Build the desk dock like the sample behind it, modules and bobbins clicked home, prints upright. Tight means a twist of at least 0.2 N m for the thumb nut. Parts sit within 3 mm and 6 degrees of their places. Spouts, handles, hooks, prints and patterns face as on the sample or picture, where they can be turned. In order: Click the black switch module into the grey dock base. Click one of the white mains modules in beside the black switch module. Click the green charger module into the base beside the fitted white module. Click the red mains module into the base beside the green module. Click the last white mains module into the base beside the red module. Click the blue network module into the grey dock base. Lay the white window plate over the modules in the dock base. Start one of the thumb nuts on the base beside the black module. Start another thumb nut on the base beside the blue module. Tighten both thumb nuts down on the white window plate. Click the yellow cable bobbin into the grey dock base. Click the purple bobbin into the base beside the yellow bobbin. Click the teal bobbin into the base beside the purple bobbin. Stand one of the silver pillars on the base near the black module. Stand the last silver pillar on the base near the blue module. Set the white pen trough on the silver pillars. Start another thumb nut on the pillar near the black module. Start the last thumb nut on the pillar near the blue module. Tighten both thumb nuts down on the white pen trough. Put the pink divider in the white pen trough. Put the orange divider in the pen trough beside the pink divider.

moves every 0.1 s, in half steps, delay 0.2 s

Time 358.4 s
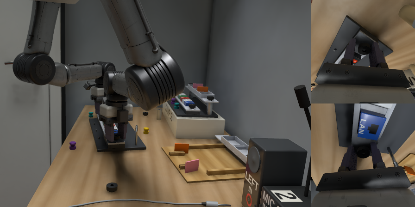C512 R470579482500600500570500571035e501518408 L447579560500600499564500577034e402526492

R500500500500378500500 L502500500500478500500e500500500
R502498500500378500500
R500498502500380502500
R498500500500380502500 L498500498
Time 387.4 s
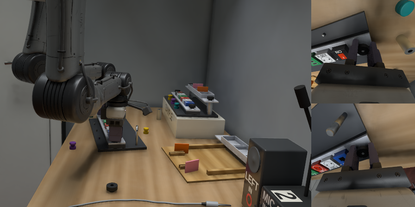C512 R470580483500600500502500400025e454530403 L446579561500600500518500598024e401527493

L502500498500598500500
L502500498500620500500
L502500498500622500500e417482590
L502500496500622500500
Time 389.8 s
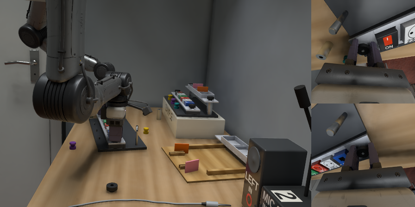C512 R470579483500600500502500400025e454530403 L447580561500600500467500406024e373498568

hold
hold
R500500498500500500510 L498498500500504500510
R500500498500500500509
hold
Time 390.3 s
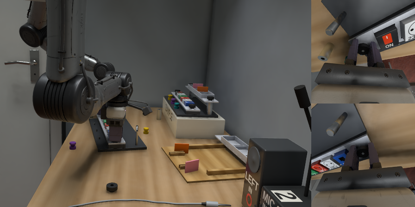C512 R470579483500600500502500400025e454530403 L447580561501600500462500408024e374497569

hold
hold
hold
R500496500 L500498500
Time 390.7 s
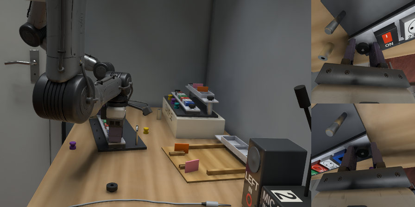C512 R470580482500600500502500400035e454530402 L446579561500600500461500408034e373497570

R500480500 L500482500
R506460496 L504464496
R532446480 L530456480500496500500
R561444459 L559458461500492500500
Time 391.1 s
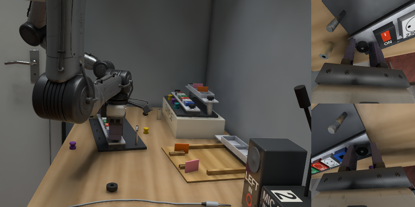C512 R470577482500600500502500400034e454530402 L447577560500600500460500408034e373496570

R587456439500498500500 L585474442500488500500
R593470435500488500535 L591492439500486502500
R587480439498462500500e583488444 L591504439500484500500
R581484444498438500500e601478440 L591508439500484500500
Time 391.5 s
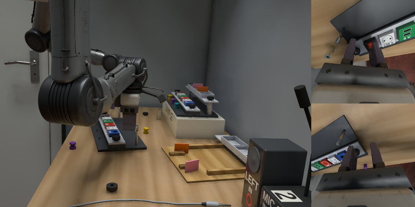C512 R484566473500600501504501400034e459530396 L460570552500600500466500406034e379502568

R576488448500424500500 L591510437500484500500
R574488450500420500500 L589512439500486500500
R574488450500424500500 L581518444500488500500
R572486450500432500500 L570524453500490500500
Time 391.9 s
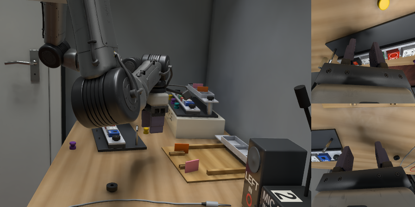C512 R499563462500600500541500409052e478526384 L477571540500600500476500403034e397517556

R559490459500458500500 L547530468
R540492471500482500500 L525530482
R519498487 L506520496
hold
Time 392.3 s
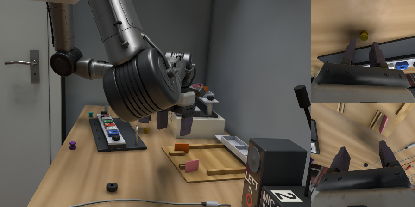C512 R515560451500600500579500438069e494517373 L492577529500600500483500401034e412523547

hold
hold
hold
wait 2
R498502500 L500500502
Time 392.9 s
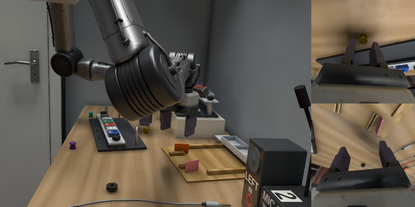C512 R517560450500600500579500439069e495516371 L493579529500600500483500401034e413524545

hold
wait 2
L500512500
L500526500
L498536498
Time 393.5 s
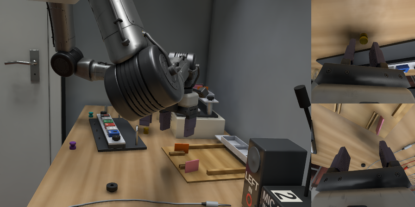C512 R517561450500600500579500439069e495516371 L493579530500600500483500401034e413524546

L500534498500500498466
L500522498
L500510500
hold
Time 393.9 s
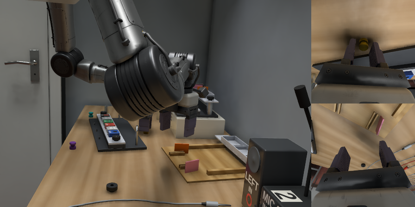C512 R517561450500600500579500439069e495516371 L493585529500600500483500401034e413524544

hold
hold
hold
hold
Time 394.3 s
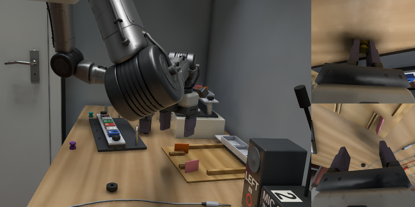C512 R517560450500600500579500439069e495516371 L493587529501600500483500401019e413524544

L500480500
L494456502
L475430506500492500500
R500500502 L449422510500484502500
L419438516500476502500
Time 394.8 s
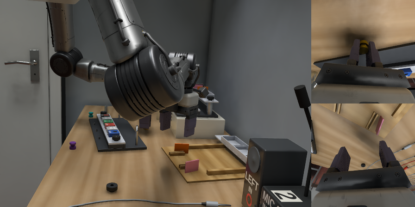C512 R517560450500600500579500439069e495516371 L492580530501600500484500401019e412524545

L394464520500472502500e393480504
L382486521500468500500e380472499
L380498521500468500500e380462497
L384504521500470500500
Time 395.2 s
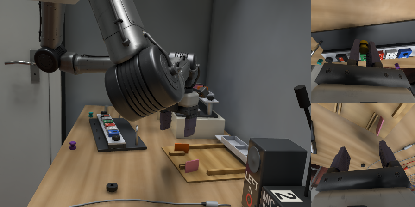C512 R517560450500600500579500439069e495516372 L474569533500600500502500400019e396521548

L390512521500472500500
L404528519500476500500
L423542514500484500500
L451548508500492502500
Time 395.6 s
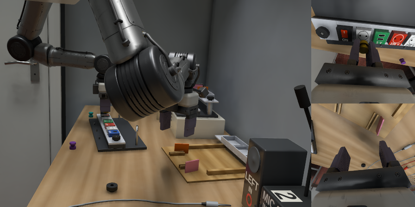C512 R517560450500600500579500439069e495516372 L449570538501600500523500403019e371511547

L478544504
L494526500
hold
R500500500
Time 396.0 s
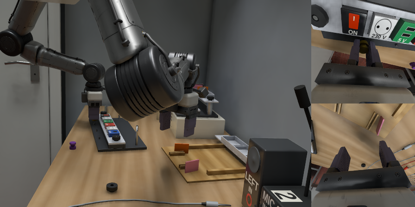C512 R517560450500600500579500439069e495516372 L440580539500600500529500404019e363507544

hold
L500500500
L500504500
L500508500
L500512500
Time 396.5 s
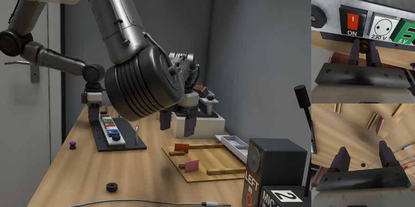C512 R517560450500600500579500439069e495516372 L440580539500600500529500404019e363507544

L500514500
L500510500
hold
hold
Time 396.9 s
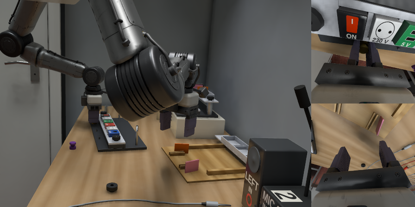C512 R517560450500600500579500439069e495516372 L440583539500600500529500404019e364508543

L500506500
L500514500
L500520500
L500526500
L500528500
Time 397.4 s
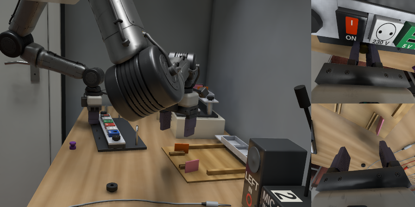C512 R517560450500600500579500439069e495516372 L440584539500600500529500404019e364508543

L500526500
L500516500
L500506500
L500502500
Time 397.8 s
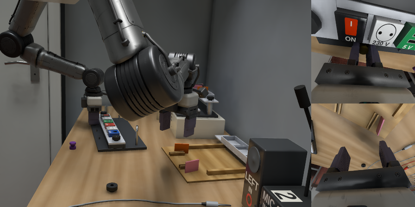C512 R516561451500600500579500439069e495516372 L440584539500600500528500404019e364508543

L500500500
L500498500
hold
hold
L500498500500500500510
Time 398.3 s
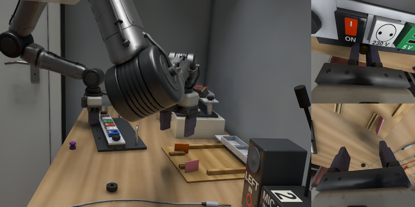C512 R517560450500600500579500439069e495516372 L440584539500600500529500404019e364508543

L500498500500500500509
hold
hold
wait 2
L500490500
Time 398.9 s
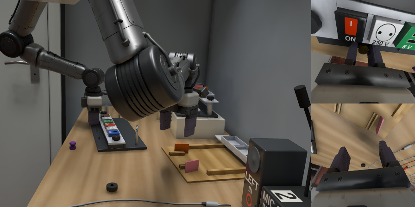C512 R517560450500600500579500439069e495516372 L440584539500600500529500404028e364508543

L500470500
L497454482
L494448449500502500500
L493458413500504500500
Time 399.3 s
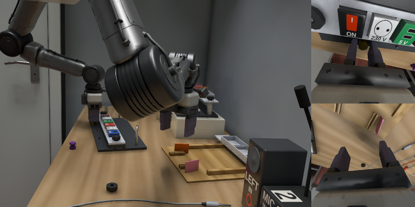C512 R517560450500600500579500439069e495516372 L440579539500600500529500404028e363507544

L493478391500508500500
L491492383500510500507
L491500381500510500500
L491502381500508500500
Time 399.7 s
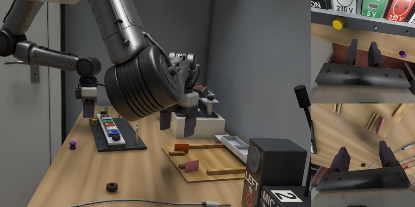C512 R517560450500600500579500439069e495516372 L439572523500600500526500403028e360508536

L489504381500508500500
L491508387500508500500
L492516395500508500500
L494524417
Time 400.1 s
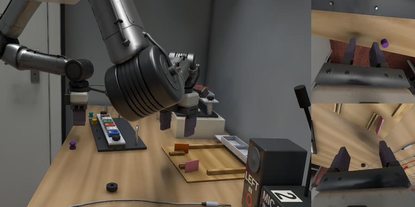C512 R517560450500600500579500439069e495516372 L437573494500600500518500402035e360511521

L496530448
L498526476498500500500
L498514494
hold
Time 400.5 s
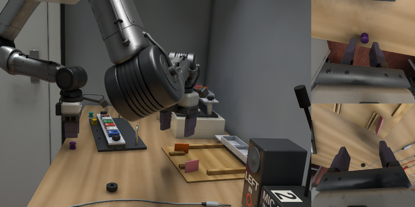C512 R517560450500600500579500439069e495516372 L436578479500600501516501401035e361512509

hold
hold
L500512500
L500526500
L500534500
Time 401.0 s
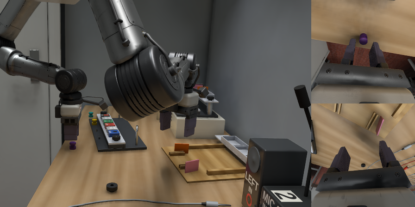C512 R517560450500600500579500439069e495516372 L435579479501600500516500401035e362513509

L500534500500500500465
L500524500
L500510500
hold
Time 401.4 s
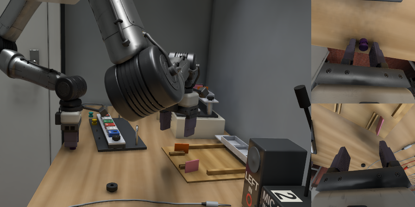C512 R517560450500600500579500439069e495516372 L435584479501600500516500401035e363514509

hold
hold
hold
hold
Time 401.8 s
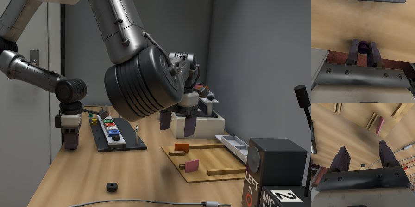C512 R517560450500600500579500439069e495516372 L435587479501600500516500401020e364514509

hold
L500484502
L502464506
L508452531500496500500
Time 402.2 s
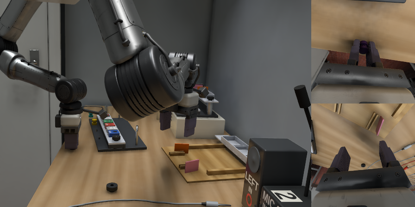C512 R517560450500600500579500439069e495516372 L435586479500600500516500401019e364514509

L517452562500494502500
L525462586500490502500
L530476597500488500500
L530488599500488500500
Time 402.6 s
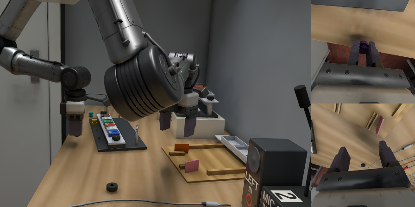C512 R517560450500600500579500439069e495516372 L437578485500600500518500402019e362513512

L528496597502488500500
L527506590502490500500e518504552
L524516578500492500500
L516526553
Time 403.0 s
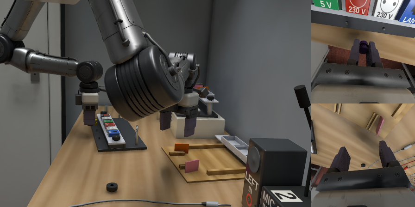C512 R517560450500600500579500439069e495516372 L444574508500600500528500404019e364514522

L508530527
L502520506
L500508502
hold
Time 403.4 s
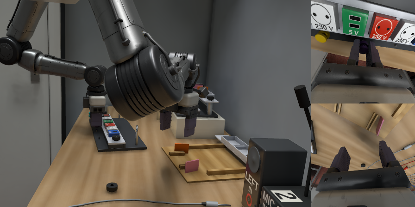C512 R517560450500600500579500439069e495516372 L447580518500600500530500405019e368515529

L500500500
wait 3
L500500498
hold
hold
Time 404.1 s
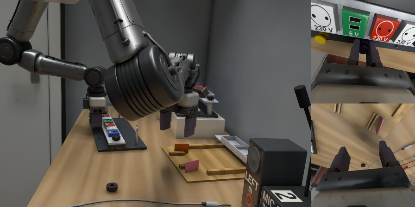C512 R517560450500600500579500439069e495516372 L447580518500600500530500405019e368515529

hold
L500502500
L500508498
L500512498
L500514500
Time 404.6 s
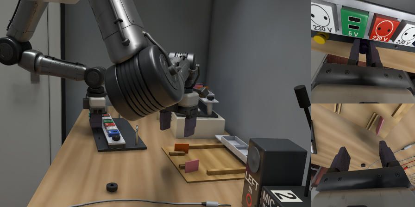C512 R517560450500600500579500439069e495516372 L447580518500600500530500405019e368515529

L500510500
L500506500
hold
hold
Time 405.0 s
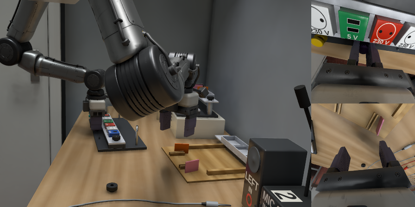C512 R517561450500600500579500439069e495516372 L447583518500600500530500405019e369515528

L500506500
L500514500
L500520500
L500526498
hold
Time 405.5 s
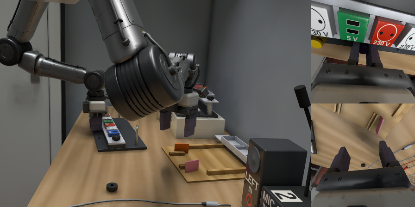C512 R517560450500600500579500439069e495516372 L447584518500600500530500405019e369515528

hold
L500516498
L500506498
L500502498500500500500
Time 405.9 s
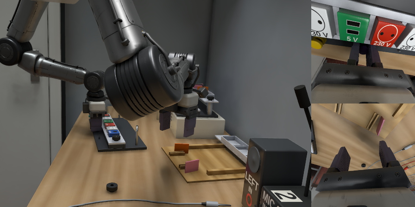C512 R516561451500600500579500439069e495516372 L447584518500600500530500405019e369515528

L500500498
L500498498
hold
hold
L500500500
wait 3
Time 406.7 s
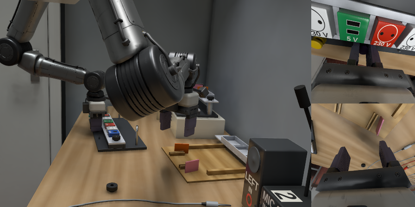C512 R517560450500600500579500439069e495516372 L447584518500600500530500405019e369515528

L500500500500500500510
L500500500500500500508
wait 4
L500492500
L500472500
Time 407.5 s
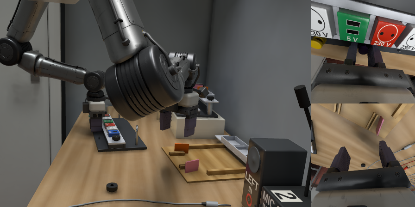C512 R517560450500600500579500439069e495516372 L447584518500600500530500405027e369515528

L495454514
L486446547
L476454580
L468474604500504500500
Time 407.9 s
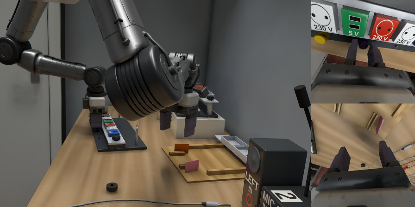C512 R517560450500600500579500439069e495516372 L447578519501600500530500405027e367514529

L463490613500504500507
L463498615500504500500
L465502616
L465504616502504500500
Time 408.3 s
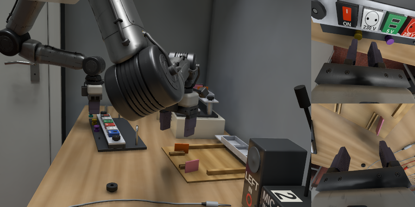C512 R517560450500600500579500439069e495516372 L440572539501600500528500404027e361505544

L465506614
L468512606500502500500
L473522588500502500500
L481530557
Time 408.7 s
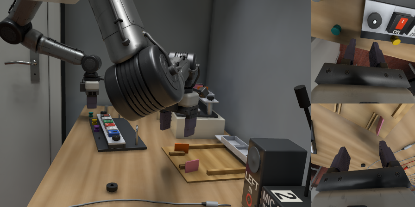C512 R517560450500600500579500439069e495516372 L433573564500600500526500403034e358494558

L490530529
L497518510
hold
hold
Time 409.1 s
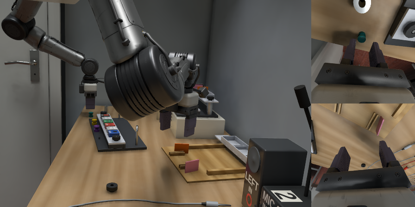C512 R517560450500600500579500439069e495516372 L428578577501600500525500403034e359491563

hold
L500514500
L498528502
L500534500
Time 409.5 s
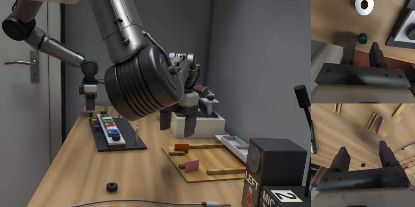C512 R517560450500600500579500439069e495516372 L429579578501600500525500403034e359491563

L500532500500500500466
L500522500
L500510500
hold
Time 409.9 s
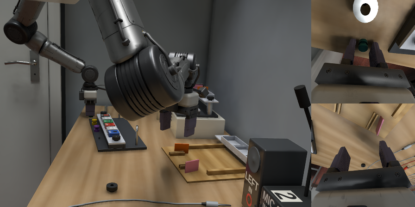C512 R517560450500600500579500439069e495516372 L428585578500600500525500403034e362495561

hold
L500500500
hold
hold
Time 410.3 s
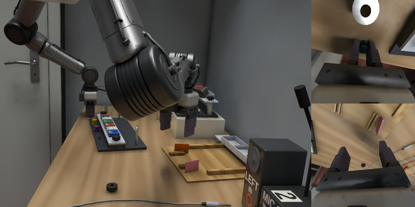C512 R517560450500600500579500439069e495516372 L428587578500600500525500403019e362496561

hold
L500480500
L502458494e484482503
L510440469
L519438435
